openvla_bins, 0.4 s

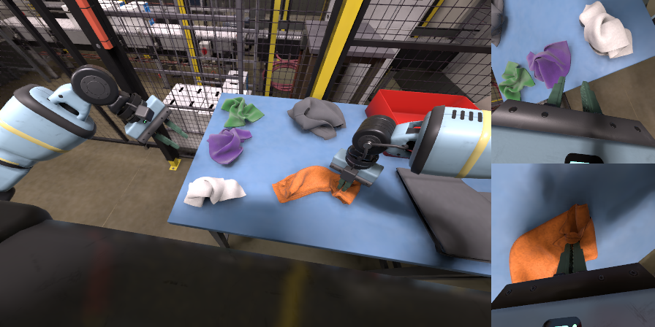R 314 73 528, 10 67 74, 69 49 -54, 3. L -200 -71 491, 50 43 75, -65 76 0, 31. Base. Head 8 55. Camera 500, 0 -58 -81

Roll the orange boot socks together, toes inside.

130 124 119 121 133 124 2 128 128 128 128 128 128 71 128 128 128 128 128
